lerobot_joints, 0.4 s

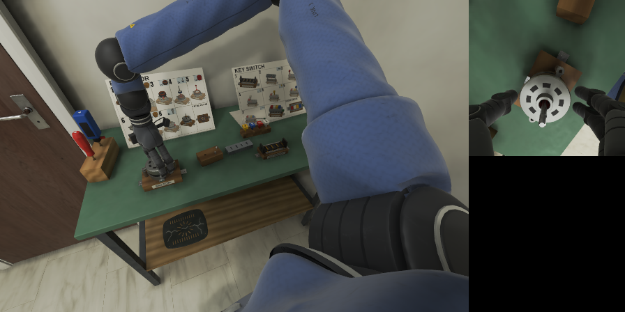R joints 120 32 -119 119 -67 14 -13, 669 -130 84, 3 1 -100, -99 -12 -3, 97, tips 0 -62 176, 15 57 178, -15 57 178. Torso joints 569. Base. Camera 121 -56 569, 57 -45 -69, -62 -79 0
{"j1.pos": 120.4, "j2.pos": 32.5, "j3.pos": -119.2, "j4.pos": 119.3, "j5.pos": -66.6, "j6.pos": 14.4, "j7.pos": -13.4, "grip.pos": 64, "thumb_x.pos": 0.0, "thumb_y.pos": -62.0, "thumb_z.pos": 176.5, "index_x.pos": 15.2, "index_y.pos": 57.1, "index_z.pos": 177.9, "middle_x.pos": -15.2, "middle_y.pos": 57.4, "middle_z.pos": 178.0, "t1.pos": 568.9, "forward.pos": 0.0, "left.pos": 0.0, "turn_left.pos": 0.0}

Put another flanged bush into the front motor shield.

{"j1.pos": 121.4, "j2.pos": 32.7, "j3.pos": -118.6, "j4.pos": 119.3, "j5.pos": -67.3, "j6.pos": 15.6, "j7.pos": -13.6, "grip.pos": 63, "thumb_x.pos": 0.0, "thumb_y.pos": -60.1, "thumb_z.pos": 176.9, "index_x.pos": 15.2, "index_y.pos": 58.8, "index_z.pos": 177.8, "middle_x.pos": -15.2, "middle_y.pos": 59.1, "middle_z.pos": 177.9, "t1.pos": 568.9, "forward.pos": -0.1, "left.pos": -0.1, "turn_left.pos": 0.0}
